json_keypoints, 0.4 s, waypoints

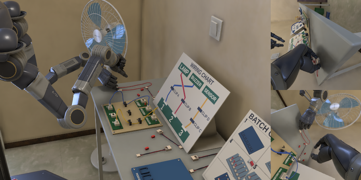R 559 45 170, 67 -1 -74, 1 100 0, 10, tips 15 29 125, 15 65 125, 7 43 75, -10 40 66, -21 39 60. L 556 206 12, 79 -2 -61, 2 100 0, 10, tips 14 -29 125, 15 -64 126, 6 -44 74, -10 -40 66, -21 -39 60. Base. Camera 210 -1248 814, 26 84 -48, 96 -30 1
{"right": {"points": [478.2, 46.0, 258.7, 558.4, 29.8, 169.7, 558.8, 60.2, 169.7], "thumb": [15.2, 28.7, 124.5], "index": [15.3, 65.0, 125.1], "middle": [6.5, 43.3, 74.6], "ring": [-9.7, 39.9, 65.9], "little": [-21.4, 38.9, 59.7]}, "left": {"points": [461.3, 208.7, 84.9, 556.6, 221.7, 11.6, 555.9, 191.3, 11.5], "thumb": [14.5, -28.5, 124.6], "index": [15.0, -64.1, 125.8], "middle": [6.4, -43.6, 74.1], "ring": [-9.9, -40.1, 65.9], "little": [-21.2, -39.2, 59.5]}, "base": [0.0, 0.0, 0.000]}

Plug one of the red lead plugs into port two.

{"right": {"points": [478.4, 46.1, 258.6, 558.7, 30.0, 169.5, 559.0, 60.4, 169.5], "thumb": [15.6, 29.0, 124.3], "index": [15.4, 65.2, 124.9], "middle": [6.5, 43.3, 74.8], "ring": [-9.8, 39.9, 65.9], "little": [-20.8, 39.1, 59.0]}, "left": {"points": [461.4, 208.8, 84.1, 556.3, 217.9, 10.5, 555.8, 195.7, 10.4], "thumb": [15.5, -34.5, 124.6], "index": [16.0, -60.5, 126.0], "middle": [6.3, -43.5, 73.9], "ring": [-10.0, -40.2, 66.3], "little": [-20.9, -39.2, 60.1]}, "base": [0.0, -0.1, 0.000]}
